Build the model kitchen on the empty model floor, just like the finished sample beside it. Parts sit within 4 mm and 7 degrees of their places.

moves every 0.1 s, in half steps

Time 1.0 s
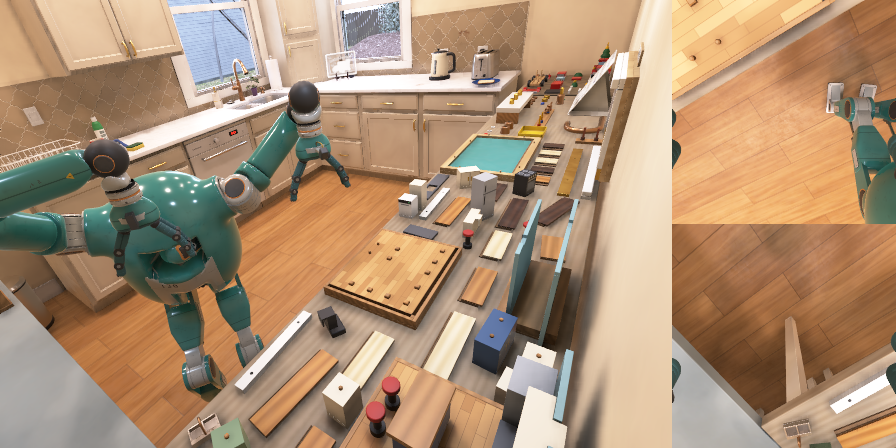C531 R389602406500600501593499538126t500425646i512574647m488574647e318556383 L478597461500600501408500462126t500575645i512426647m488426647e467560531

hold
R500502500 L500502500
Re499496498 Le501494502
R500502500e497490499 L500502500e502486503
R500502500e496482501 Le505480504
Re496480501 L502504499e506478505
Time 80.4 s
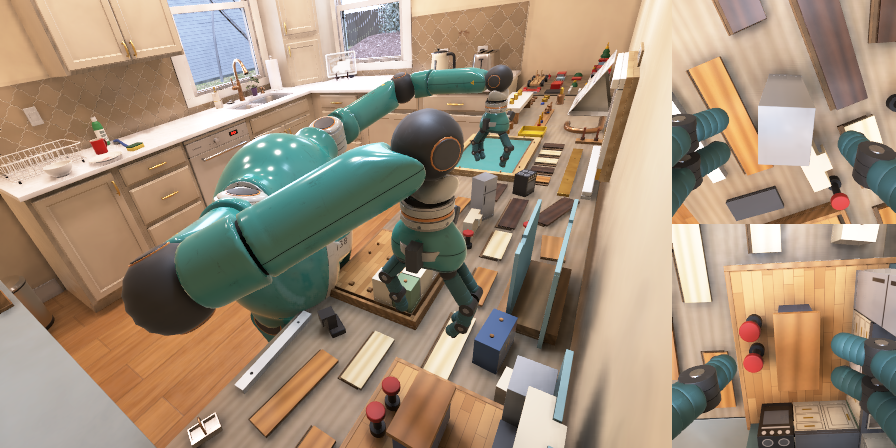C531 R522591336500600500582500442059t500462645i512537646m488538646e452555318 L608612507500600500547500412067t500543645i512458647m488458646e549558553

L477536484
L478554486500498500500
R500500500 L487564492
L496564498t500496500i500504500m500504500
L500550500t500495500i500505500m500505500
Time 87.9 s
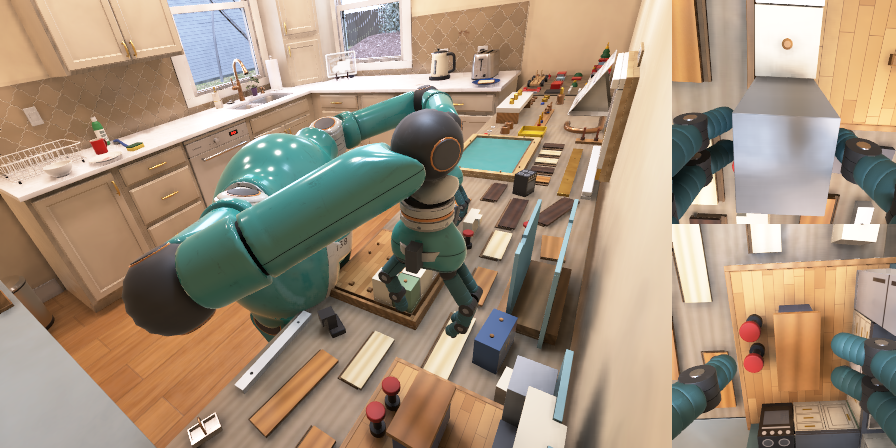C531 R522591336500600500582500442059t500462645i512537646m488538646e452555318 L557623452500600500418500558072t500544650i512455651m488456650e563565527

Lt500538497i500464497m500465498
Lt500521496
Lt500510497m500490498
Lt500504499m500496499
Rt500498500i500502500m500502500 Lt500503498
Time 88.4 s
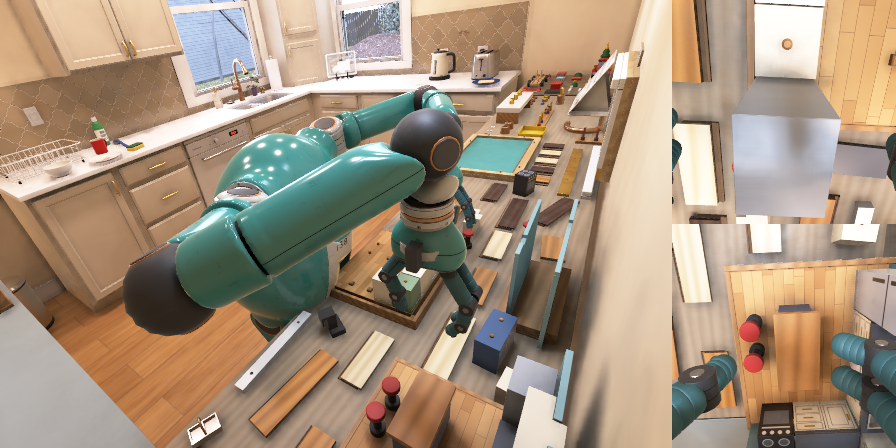C531 R522591336500600500582500442059t500462645i512537646m488538646e452555318 L557623452500600500418500558126t500575646i512427647m488426647e563565526

R507506503t500495500i500505500m500504500 L500490500t500502499
R516516509500502500500 L502478499t500498500i500501500m500502500
R534534521500504500500 L504456502t500490500i500510500m500510500
R552554533500506500500 L503432508t500487500i500512500m500512499
R571570543499508498500e568522507 L510416525t500489499i500511499m500510499
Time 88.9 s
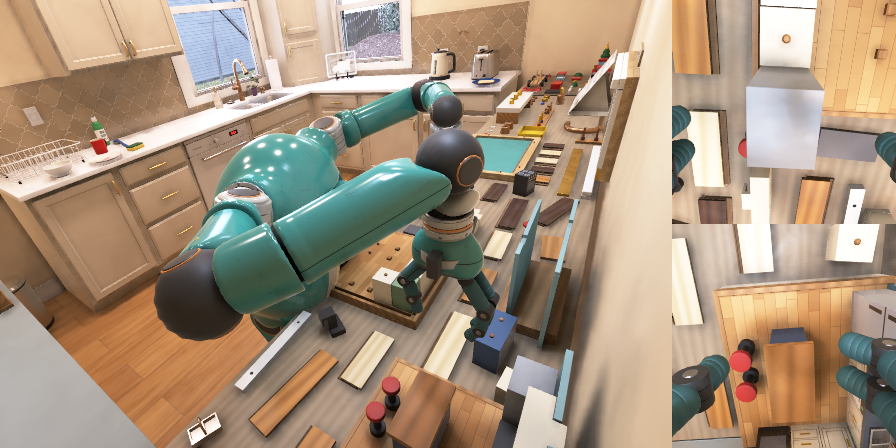C531 R531600342500600500580500439067t500457645i512541646m488541646e459558318 L558611453500600500418500558111t500565646i512437647m488437647e562561527

R584580551499510498500e585528514 L522410546t500492499i500510499m500510499
R584582551500510500500e586536519 L533416572t500494500i500511500m500511500
R576584547500508500500 L541422591t500494500i500512500m500512500
R559580537499506498500 L545444605t500494500i500513500m500512500
R539572524501504497500 L548470608t500493500i500512496m500512496e453494581
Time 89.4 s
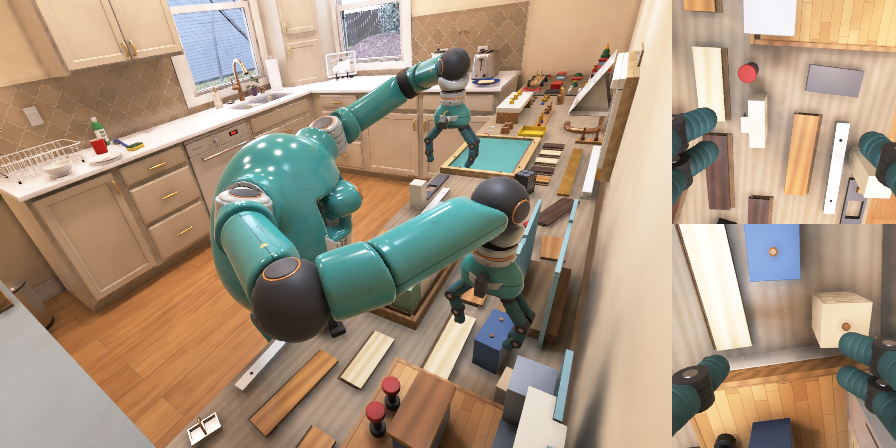C531 R549620353499600499575500434068t500457645i512542646m488541646e481568323 L567593473500600500418500557088t500556645i512451646m488451647e553553544

R521552512501504497500 L548488608500502500500t500492500i500512490m500512491e450498576
R507534503 L548496608t500492500i500506493m500506495e450502568
R500514500 L543500601t500491498i500504494m500505494
L538502588t500491494
R500500500 L529500563t500490490
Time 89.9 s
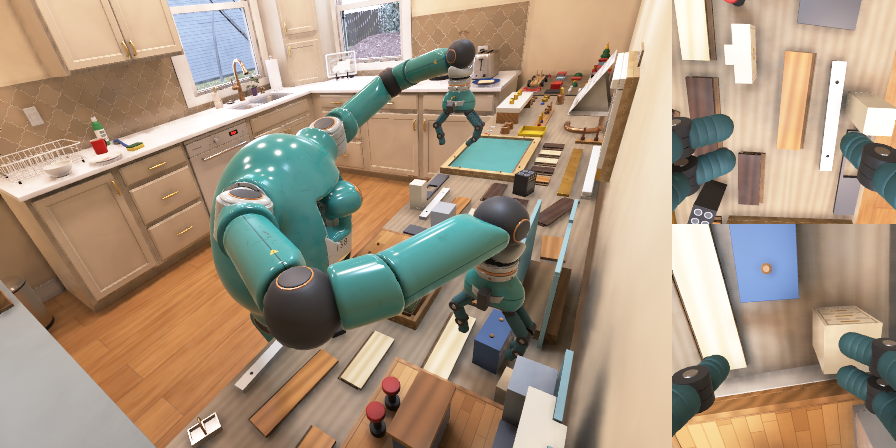C531 R552629355500600500574499433068t500457645i512542646m488541646e483572324 L580591502500600499419500558061t500542642i512463637m488464638e541554561

L518500541t500496500i500503499m500503498
L509500520t500503504i500500499m500500499
Lt500500498
Lt500496498i500502500m500501500
Lt500499496i500499500m500499500
Rt500502500i500498500m500498500 Lt500499496
